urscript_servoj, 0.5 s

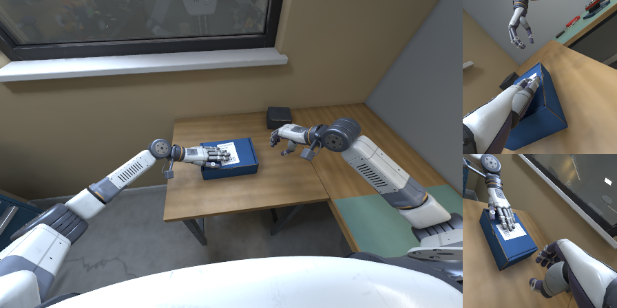R joints 14 54 -16 123 58 -60 2, 500 -234 1025, 17 11 -98, 80 56 20, 32, tips 16 23 125, 21 71 125, 4 71 125, -13 71 122, -27 73 110. L joints 41 33 -57 85 94 -50 -59, 529 47 894, 4 -28 -96, -14 95 -28, 30, tips 55 -104 74, 27 -143 97, 5 -154 101, -18 -145 98, -39 -120 89. Torso joints 797. Base. Head -7 52. Camera 125 -9 1501, 61 -7 -79, -12 -99 0
servoj([0.2360, 0.9398, -0.2740, 2.1409, 1.0065, -1.0511, 0.0385]) # right
rq_move(169) # right
set_thumb([0.016, 0.023, 0.125]) # right
set_index([0.021, 0.071, 0.125]) # right
set_middle([0.004, 0.071, 0.125]) # right
set_ring([-0.013, 0.071, 0.122]) # right
set_little([-0.027, 0.073, 0.110]) # right
servoj([0.7109, 0.5845, -1.0006, 1.4788, 1.6468, -0.8801, -1.0231]) # left
rq_move(176) # left
set_thumb([0.055, -0.104, 0.074]) # left
set_index([0.027, -0.143, 0.097]) # left
set_middle([0.005, -0.154, 0.101]) # left
set_ring([-0.018, -0.145, 0.098]) # left
set_little([-0.039, -0.120, 0.089]) # left
set_torso([0.797])
set_base([0.000, 0.000, 0.0000])
set_head([-0.1170, 0.9088])

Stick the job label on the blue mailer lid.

servoj([0.2024, 1.0059, -0.2180, 2.1154, 1.1441, -1.0029, -0.0601]) # right
rq_move(170) # right
set_thumb([0.015, 0.023, 0.125]) # right
set_ring([-0.012, 0.070, 0.121]) # right
servoj([0.7549, 0.6140, -1.0236, 1.5317, 1.6496, -0.8849, -0.9581]) # left
rq_move(179) # left
set_index([0.026, -0.143, 0.097]) # left
set_middle([0.005, -0.153, 0.103]) # left
set_ring([-0.018, -0.142, 0.100]) # left
set_little([-0.040, -0.123, 0.085]) # left
set_base([0.000, 0.000, -0.0002])
